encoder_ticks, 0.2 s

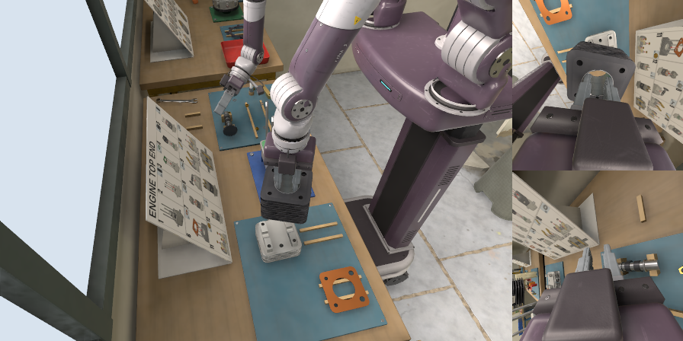R joints 25 75 10 91 -65 -52 55, 542 -236 102, 64 49 -59, 3 -79 -62, 24. L joints 7 28 25 99 0 28 60, 440 235 244, 0 0 -100, 92 -39 0, 25. Torso joints 828. Base. Camera 587 657 787, -12 -65 -75, -98 21 -2
2331,2904,2157,3080,1308,1459,2674,24,2126,2363,2335,3173,2044,2369,2736,25,828,0,0,2048

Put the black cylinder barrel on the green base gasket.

2327,2877,2162,3078,1417,1530,2616,24,2069,2298,2323,3214,2044,2400,2691,33,828,0,0,2048
